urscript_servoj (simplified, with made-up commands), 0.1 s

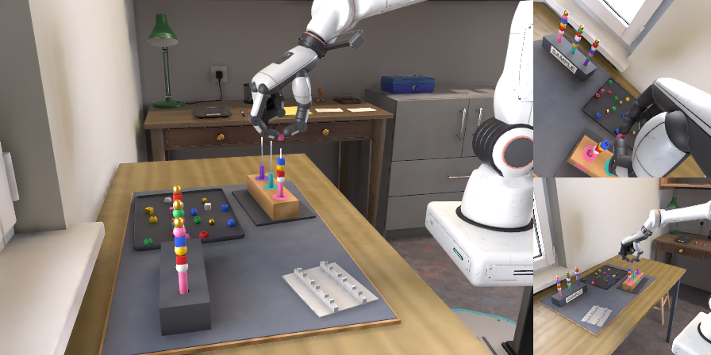R joints 3 -8 113 7 49 -47, 577 43 185, 0 0 -100, 94 33 0, 1, tips 24 50 155, 26 80 157, 9 64 89, -15 60 79, -31 59 72. Torso joints 329. Base. Camera 623 981 427, -2 -94 -33, -100 2 0
servoj([0.0537, -0.1348, 1.9680, 0.1281, 0.8477, -0.8121])
rq_move(252)
set_thumb([0.024, 0.050, 0.155])
set_index([0.026, 0.080, 0.157])
set_middle([0.009, 0.064, 0.089])
set_ring([-0.015, 0.060, 0.079])
set_little([-0.031, 0.059, 0.072])
set_torso([0.329])
set_base([0.000, 0.000, 0.0000])

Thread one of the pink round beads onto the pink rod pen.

servoj([0.0531, -0.1339, 1.9708, 0.1300, 0.8459, -0.8119])
rq_move(255)
set_thumb([0.026, 0.057, 0.151])
set_index([0.027, 0.074, 0.154])
set_ring([-0.015, 0.061, 0.079])
